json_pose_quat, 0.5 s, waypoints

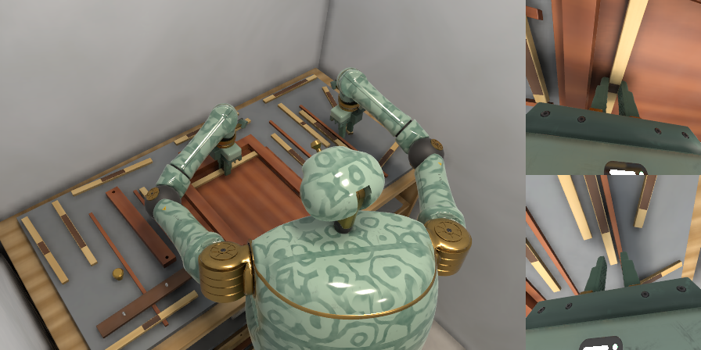R 657 -202 95, 7 -12 -99, 49 -86 14, 24. L 591 195 36, -1 -1 -100, -87 -50 1, 17. Base. Camera -378 281 1137, 64 -14 -76, -15 -99 5
{"right": {"position": [0.657, -0.202, 0.095], "rotation": [0.068, 0.964, 0.255, 0.019], "gripper": 0.024}, "left": {"position": [0.591, 0.195, 0.036], "rotation": [0.004, 0.865, -0.502, -0.002], "gripper": 0.017}, "base": [0.000, 0.000, 0.000]}

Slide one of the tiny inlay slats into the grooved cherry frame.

{"right": {"position": [0.658, -0.202, 0.094], "rotation": [0.068, 0.964, 0.255, 0.018]}, "left": {"position": [0.601, 0.201, 0.036], "rotation": [0.002, 0.865, -0.502, -0.001], "gripper": 0.032}}
